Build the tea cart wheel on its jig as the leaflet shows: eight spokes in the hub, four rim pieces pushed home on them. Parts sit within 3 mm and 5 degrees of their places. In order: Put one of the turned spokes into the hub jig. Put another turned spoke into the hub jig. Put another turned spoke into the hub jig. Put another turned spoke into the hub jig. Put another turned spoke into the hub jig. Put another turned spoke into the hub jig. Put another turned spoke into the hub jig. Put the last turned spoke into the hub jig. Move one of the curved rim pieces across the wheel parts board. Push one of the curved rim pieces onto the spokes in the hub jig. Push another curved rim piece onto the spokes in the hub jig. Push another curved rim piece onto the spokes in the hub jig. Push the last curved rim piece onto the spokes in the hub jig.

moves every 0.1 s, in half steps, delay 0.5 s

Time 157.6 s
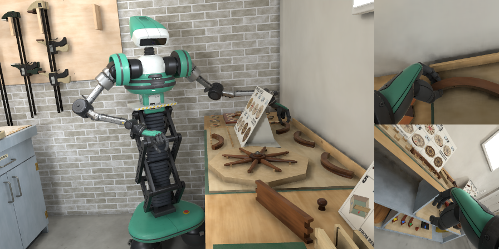C513 R457622629534591477590461479026t515526624i524567625m506567625r490540566l479539560e343566672 L645615707499593462402491481018t515469624i524436625m506436625r490458556l478459551e544565756

Lt500492498i499504499m500504499
L500498500t501500500i500501500m500501500
Lt500501500i500499500m500499500
L500496500t500501500i500498500m500498500
L500492500t500501500i500497500m500497500
L500484500t500502500i500497500m500497500
L500474496499504498500t500507500i500495500m500495500r500500503l500500502e506492510
L502466487501508497500t500506500m500497500r500501504l500501503
L501470474503516494500r500502508l501502506
L502480464503524489500l500501504
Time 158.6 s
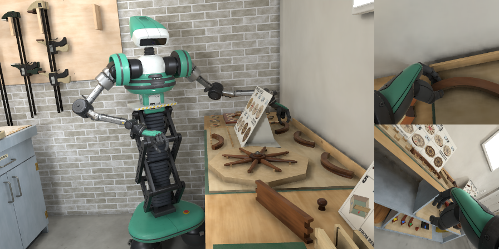C513 R457622629534591477590461479026t515526624i524567625m506567625r490540566l479539560e343566672 L645615707498593462402491483022t515471625i524434626m506434626r490458556l478459551e544565756

L502488455504528486500l500500502
L502490452504530486500r500500502l500500502
L498494453504532486500r500500502
L496496454504532486500
L492498454505532488500l500500502
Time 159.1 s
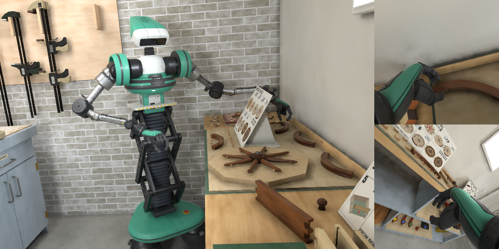C513 R457622629534591477590461479026t515526624i524567625m506567625r490540566l479539560e343566672 L645608702498593464400495493033t515477625i524429626m506429626r490460563l478460556e545563757

L488500456505532488500
L487500457505530488500
L487500461503528489500l501501501
L492500470502522492500
L493500481501516495500
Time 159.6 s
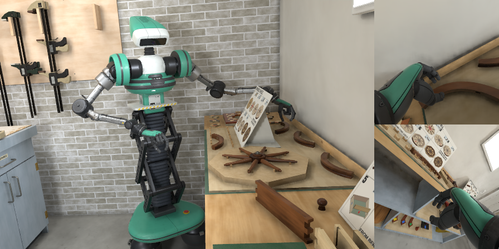C513 R457622629534591477590461479026t515526624i524567625m506567625r490540566l479539560e343566672 L645607691500595468402506518033t515477625i524429626m506429626r490460566l478460558e547562754

L497500490
hold
L499500498
hold
hold
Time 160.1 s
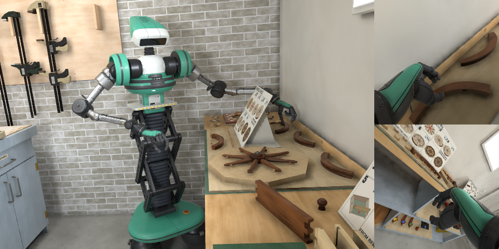C513 R457622629534591477590461479026t515526624i524567625m506567625r490540566l479539560e343566672 L642607682501596471410513542033t515477625i524429626m506429626r490460566l479461560e548561750

hold
L500506500
L499512498
L499522498498502501500
L499528498
L499528498
L500524500
L500516500
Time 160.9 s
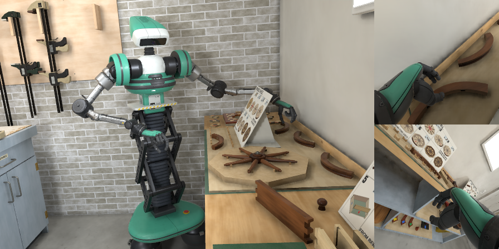C513 R457622629534591477590461479026t515526624i524567625m506567625r490540566l479539560e343566672 L642608681501596471411514543033t515477625i524429626m506429626r490460566l479461560e548561750

L500510500
hold
hold
hold
hold
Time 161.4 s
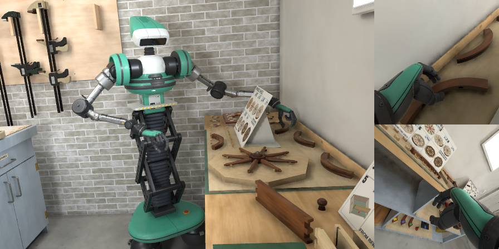C513 R457622629534591477590461479026t515526624i524567625m506567625r490540566l479539560e343566672 L642615681500596470411514544033t515477625i524429626m506429626r490460566l479461560e548562747

hold
Lt500493500i500506500m500506500
hold
Li500506500m500506500
Lt500494499i500506499m500506499
Li499503500m500503499l500500499
Lt501489497i499505499m500505498r500499498l500500498
Lt501483495i498507498m500507497r500500497l501500497
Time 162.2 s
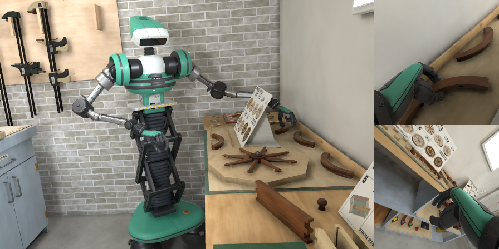C513 R457622629534591477590461479026t515526624i524567625m506567625r490540566l479539560e343566672 L642615681500596470411514544025t515473625i524433626m506434626r490460566l479461560e548562747

Lt501482494i499508497m500508496
L500496500t501482494i499510497m500509496r500500497l501500497
L500490500r500500497
L500478500501500502500l500500497
L499464503500502504500i499509498m499509497r500500497
L499444505498502508500
L497428511498504513500r499500497l500499498
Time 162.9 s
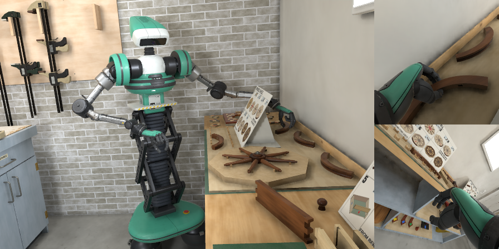C513 R457622629534591477590461479026t515526624i524567625m506567625r490540566l479539560e343566672 L642615681500596470411514544018t515469624i524436625m506437625r491460563l480461557e548562747

L496412516496504516500
L495400519494504517500
L496392521494502513500t502482495r500499499l500499499
L495388519494502506500
L492384518495500499500
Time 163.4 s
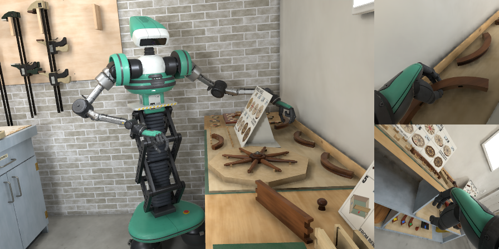C513 R457622629534591477590461479026t515526624i524567625m506567625r490540566l479539560e343566672 L641605682495595470411509545018t515470624i524437626m506437625r491460559l479461553e549559750

L489382518495498491500t503482494i498508497r500499499l500499499
L487384517496498486500
L483386515498498480500
L475390512499500475500r500498499
L468396512502500471500
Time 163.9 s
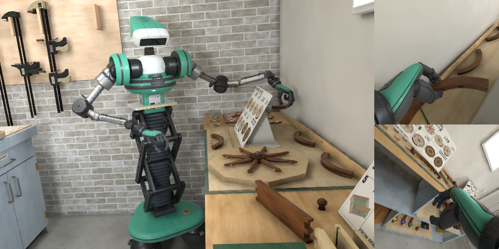C513 R457622629534591477590461479026t515526624i524567625m506567625r490540566l479539560e343566672 L639577686487593465411505546018t515470625i524437626m506437625r490459557l478459552e553552756

L457406509505504472500
L447416508506506471500
L432430507509512472500
L417446504513516474500
L410464504514520480500
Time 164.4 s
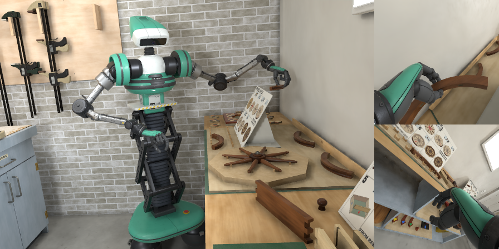C513 R457622629534591477590461479026t515526624i524567625m506567625r490540566l479539560e343566672 L635549690506593464413523544018t516470624i524437625m506437625r490457556l478459551e552550764

L413482502515522487500e482514520
L429494502513520490500
L450502501510514497500
L469504499506510499500
hold
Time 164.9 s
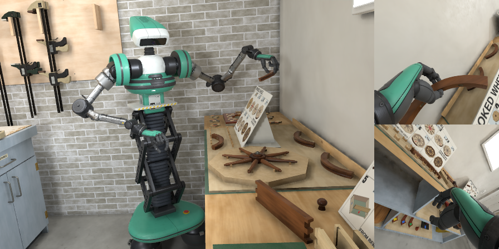C513 R457622629534591477590461479026t515526624i524567625m506567625r490540566l479539560e343566672 L617532692525592470426538555018t516470624i524437625m506437625r490457556l478459551e548554768

hold
hold
hold
hold
Lt501482494m500508497 B501499500
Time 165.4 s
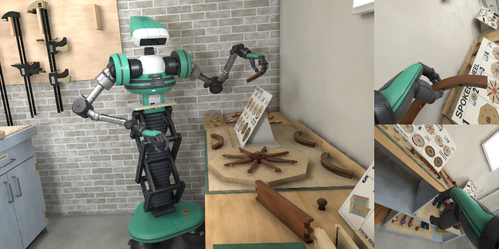C513 R457622629534591477590461479026t515526624i524567625m506567625r490540566l479539560e343566672 L605532692527593474435537566018t516470624i524437625m506437625r490457556l478459551e545556771

B503497501
B507494503
B511491504
B515488506
B519484507
B523481509
B526478510
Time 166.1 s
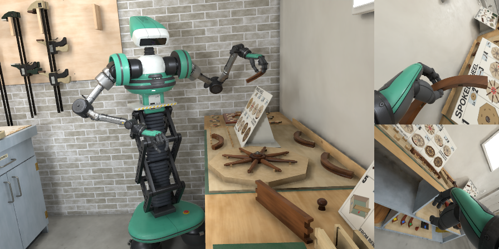C513 R457622629534591477590461480026t515526624i524567625m506567625r490540566l479539560e342566670 L605532692526593474435537566018t516470624i524437625m507437625r490457556l478459551e545556769

B530476511
B533473512
B536470514
B539468515
B542466516
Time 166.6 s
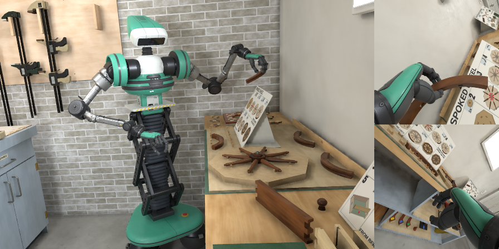C513 R457622619535591478590461482026t515526624i524567625m506567625r490540566l479539560e341566659 L604532685527593474433537565018t516470624i524437625m507437625r490457556l478459551e541556762

B544464517
B546462518
B548461518
B549460519
B550458519
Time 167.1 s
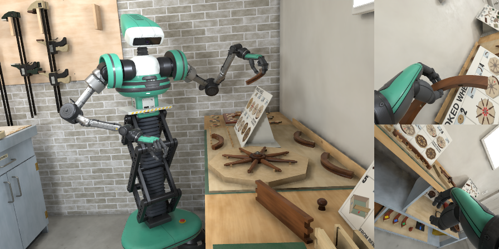C513 R457622598536591480591461486026t515526624i524567625m506567625r490540566l479539560e340566632 L600532671528593476430537561018t516470624i524437625m507437625r490457556l478459551e535556745

B552458519
B553457520
B553457520
B552457520
B552458520
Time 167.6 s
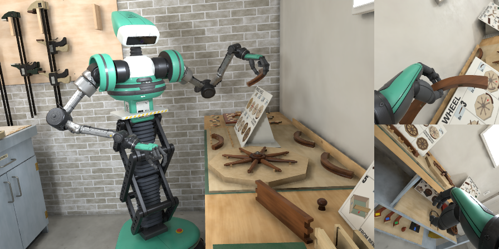C513 R458622569537591482592461492026t515526624i524567625m506567625r490540566l479539560e339566596 L597532651530593478427537557018t516470624i524437625m507437625r490457556l478459551e527556721

B552458520
B551458519
B549459519
B548461518
B546463517
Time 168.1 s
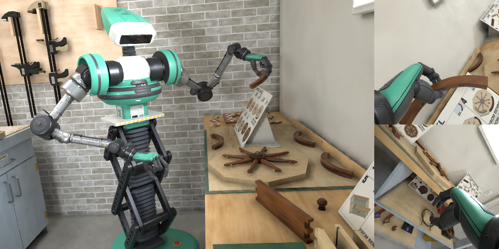C513 R462622533538591485592461499026t515526624i524567625m506567625r490540566l479539560e342566547 L594532625531593480422537551018t516470624i524437625m507437625r490457556l478459551e518556687

B544464517
B542466516
Lt500482495m499508497 B539468515
B536470514
B533472513
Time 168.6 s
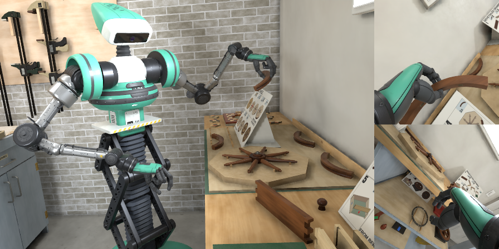C513 R468622502539591488592461505026t515526624i524567625m506567625r490540566l479539560e347566509 L593532604533593482419537546018t516470624i524437625m507437625r490457556l478459551e514556660

B530475511
B526478510
B523481509
B520484507
B516487506
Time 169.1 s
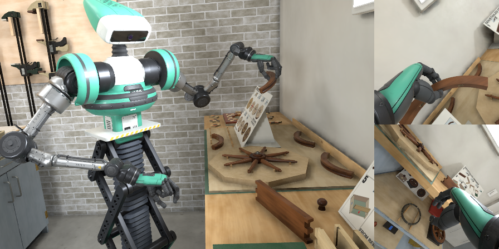C513 R475622479540591490592461510026t515526624i524567625m506567625r490540566l479539560e353566479 L594532587534593484417537541018t515470625i524437625m506437625r490457556l478459551e511556640

B511490504
B507494503
hold
hold
hold
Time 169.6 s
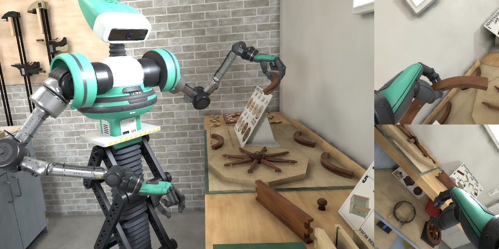C513 R479622464540591491591461513026t515526624i524567625m506567625r490540566l479539560e357566462 L595532576534593485416537539018t515470625i524437625m506437625r490457556l478459551e511556627

hold
hold
L496504489499504498500
L491514480498508497500
L483528463496514493500
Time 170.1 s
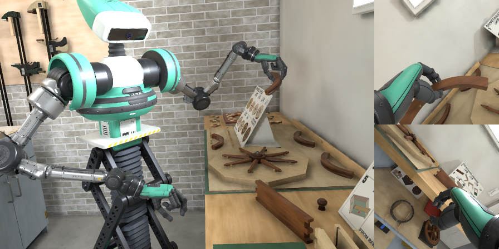C513 R480622462540591491591461514026t515526624i524567625m506567625r490540566l479539560e358566460 L595532574534593485415537538018t515470625i524437625m506437625r490457556l478459551e510556625

L478540450495520491500
L471552434494528490500
L467558424492532491500
L466564422492534493500
L466564422494536497500t502481494
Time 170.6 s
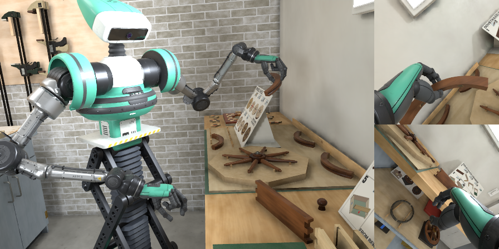C513 R480622462540591491591461514026t515526624i524567625m506567625r490540566l479539560e358566460 L595533572535592484417538540018t515470625i524437625m506437625r490457556l478459551e509558625

L466566425498536501500
L467568427500536504500
L467570427504536507500
L468570429506534510500
L469568430507534512500
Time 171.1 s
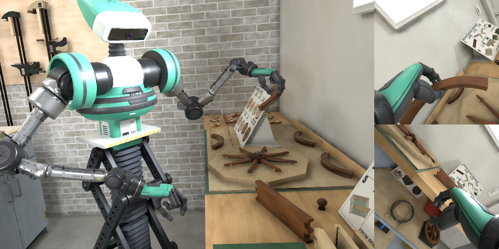C513 R480622462540591491591461514026t515526624i524567625m506567625r490540566l479539560e358566460 L586548553536588468434548558018t515470625i524437625m506437625r490457556l478459551e499569620

L470566432509534511500
L471564434511534512500
L475562436512532514500
L477558440512532514500
L479554440514532513500
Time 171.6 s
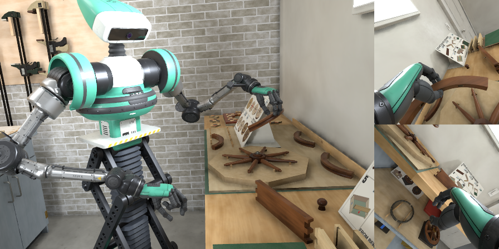C513 R480622462540591491591461514026t515526624i524567625m506567625r490540566l479539560e358566460 L578564535522590462451544575018t515470625i524437625m506437625r490457556l478459551e499570619

L480550442516530512500
L481548444516530512500
L481548444516530512500
L482546446516528512500
L485546453517524509500
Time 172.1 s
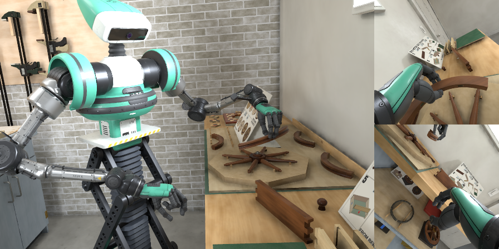C513 R480622462540591491591461514026t515526624i524567625m506567625r490540566l479539560e358566460 L570581519501595468471531591018t515470625i524437625m506437625r490457556l478459551e509568613

L487544461514522508500
L491540473510516506500
L494532482505510501500
L498522492
L499510498500500500500
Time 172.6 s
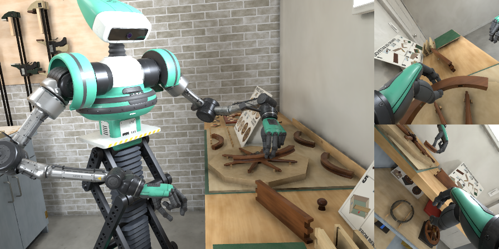C513 R480622462540591491591461514026t515526624i524567625m506567625r490540566l479539560e358566460 L564596503482597486497514599018t515470625i524437625m506437625r490457556l478459551e521567594

hold
L500500500
L500500500
hold
hold
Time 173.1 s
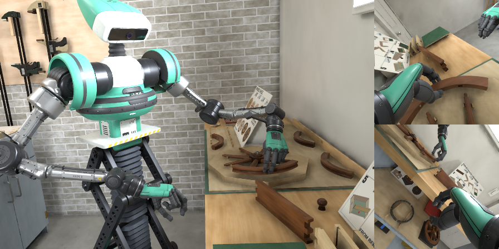C513 R480622462540591491591461514026t515526624i524567625m506567625r490540566l479539560e358566460 L562604498478597494507507599018t515470625i524437625m506437625r490457556l478459551e522567587

hold
L501506506496500505500
L503516512493502508500
L502522511495502507500
L501520506
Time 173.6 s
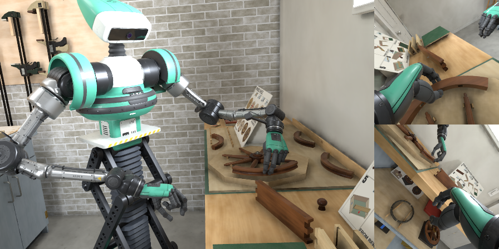C513 R480622462540591491591461514026t515526624i524567625m506567625r490540566l479539560e358566460 L562605498478597494507507600018t515470625i524437625m506437625r490457556l478459551e522567587

L500514504
L500506507
L500502512
L500502516
L501500518
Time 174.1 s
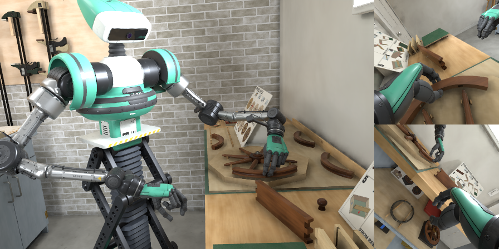C513 R480622462540591491591461514026t515526624i524567625m506567625r490540566l479539560e358566460 L562608500474596491507511599018t515470625i524437625m506437625r490457556l478459551e522568587

L503500517
L501500513
L500500512
L501500509
hold
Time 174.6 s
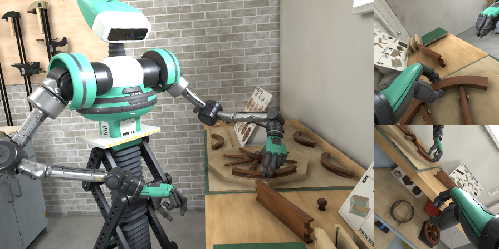C513 R480622462540591491591461514026t515526624i524567625m506567625r490540566l479539560e358566460 L563609502474596491507511599018t515470625i524437625m506437625r490457556l478459551e521568588

hold
hold
hold
Lt501491498i500505499m500505499
Lt500501500i500501500m500501500
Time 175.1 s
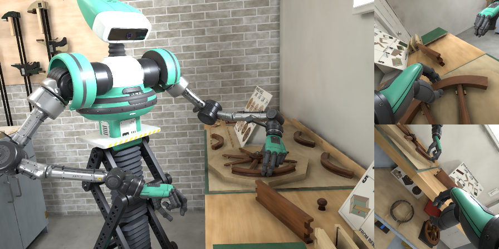C513 R480622462540591491591461514026t515526624i524567625m506567625r490540566l479539560e358566460 L563609505474596491507511599018t515469624i524436625m506436626r490457556l478459551e520568591

Li500499500m500499500
L499498503t500502500i499499500m500499500
L499492503t500502500i500498500m500498500
L500484504t500503500i500498500
L500472512498496501500t500507500i500494499m500494499r500501504l500500502
L498460524497492502500i500494499m500495498l500501503
L497452546494484501500m500496498r500502507l501502506
L494450566490478503500i500501500m500500499
L491456584489472504500r499500503l500500503
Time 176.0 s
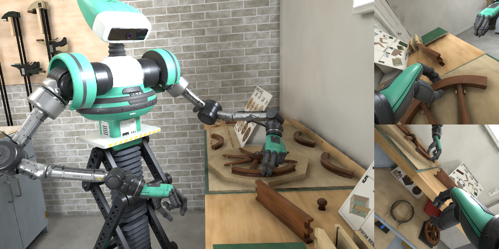C513 R480622462540591491591461514026t515526624i524567625m506567625r490540566l479539560e358566460 L563608505474596491507511599024t515471625i524432626m506432627r490457556l478459551e521568591

L490460594487468505500m500502500r500500502l500500502
L488466599489466504500r500500502l500500502e424500588
L487470600489466504500
L485476601489466504500
L483482602490464506500r500501501l500500501
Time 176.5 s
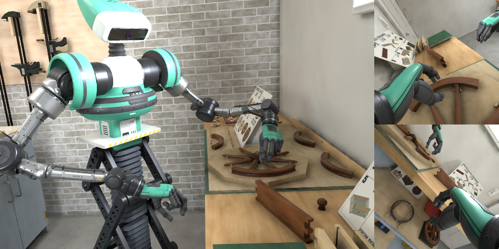C513 R480622462540591491591461514026t515526624i524567625m506567625r490540566l479539560e358566460 L562598516474595483494516599035t515477625i524427625m506427625r490459563l479461557e515566608

L484488604491464505500
L485494606494464506500
L485500606497464506500
L484504609500464507500
L487508609502464508500
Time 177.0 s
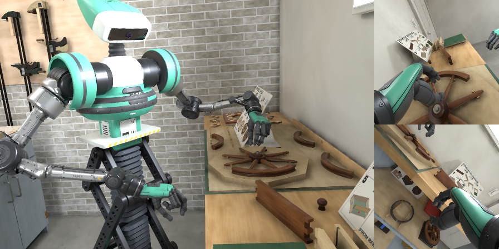C513 R480622462540591491591461514026t515526624i524567625m506567625r490540566l479539560e358566460 L559590538479592467467525591034t515478625i524429625m506429625r490459565l478461559e497567624

L489512608505464509500
L489514608508466509500
L486516608510466510500
L483518607512466509500
L480520604514466508500
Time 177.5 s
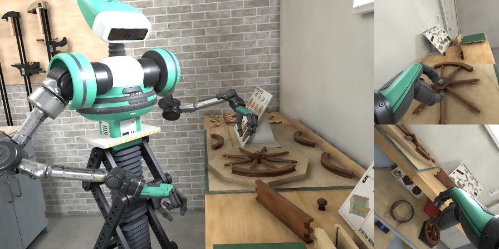C513 R480622462540591491591461514026t515526624i524567625m506567625r490540566l479539560e358566460 L555588567488589456436527572034t515478625i524429625m506429625r490460566l478461559e467568631

L474522603515466505500
L470526600516466504500
L467528598516466504500
L463528596516466504500
L461528592515468503500
